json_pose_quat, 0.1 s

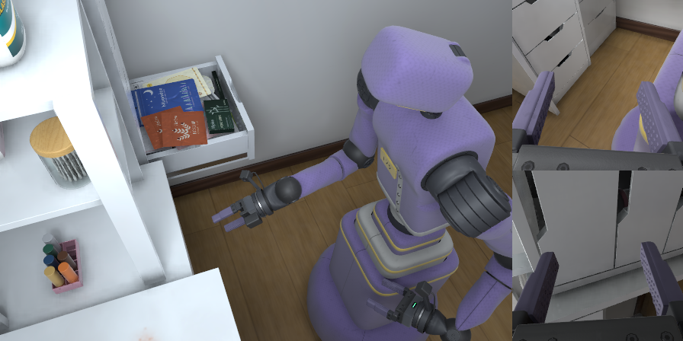R 461 -118 659, 93 -1 -36, -36 -11 -93, 68. L 154 144 579, 54 -81 -22, -83 -50 -24, 68. Camera 557 444 1610, -19 -58 -80, -95 32 -1
{"right": {"position": [0.461, -0.118, 0.659], "rotation": [0.375, -0.613, 0.554, -0.421], "gripper": 0.068}, "left": {"position": [0.154, 0.144, 0.579], "rotation": [0.225, 0.638, -0.449, 0.584], "gripper": 0.068}}

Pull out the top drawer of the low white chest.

{"right": {"position": [0.492, -0.114, 0.666], "rotation": [0.387, -0.594, 0.584, -0.396]}, "left": {"rotation": [0.224, 0.637, -0.449, 0.585]}}
